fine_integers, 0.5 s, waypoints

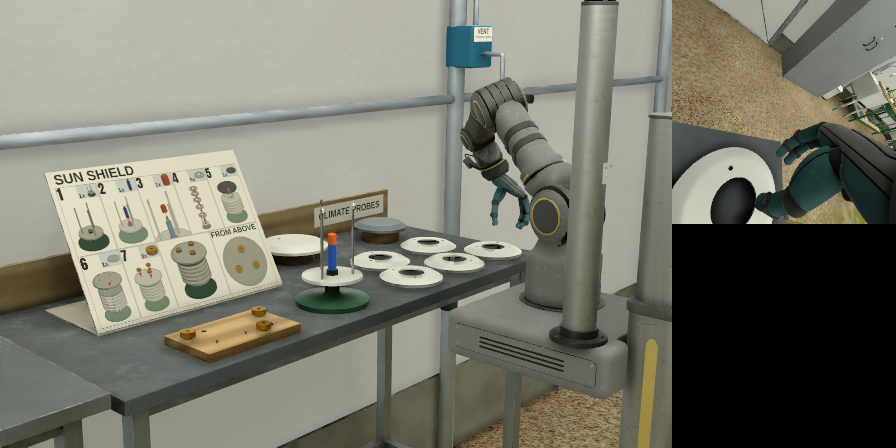R 395 -336 914, 2 18 -98, -64 -76 -15, 45, tips 13 11 104, 20 68 105, 5 68 105. Base. Camera -687 1350 1355, 68 -70 -22, -72 -70 0
39519,-33572,91400,-27893,10080,661,4486,1286,1071,10443,2005,6814,10539,527,6821,10493,0,0,0

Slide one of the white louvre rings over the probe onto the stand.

38286,-34434,85800,-27450,10578,429,4485,1298,1048,10442,1981,6873,10539,525,6762,10499,8,-10,-1
